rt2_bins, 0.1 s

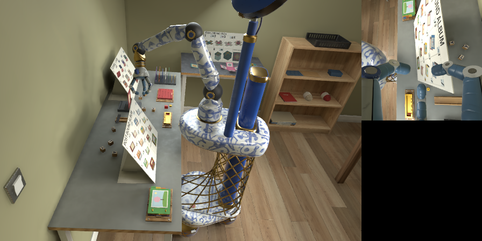R 443 85 317, -22 53 -82, 85 -31 -43, 41, tips 0 -31 134, 24 14 133, -24 13 133. Base. Camera 67 1292 1060, 10 -80 -59, -98 -17 7

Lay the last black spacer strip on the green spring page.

0 142 115 127 123 122 135 200 128 130 126 124 126 126 132 126 126 128 128 128
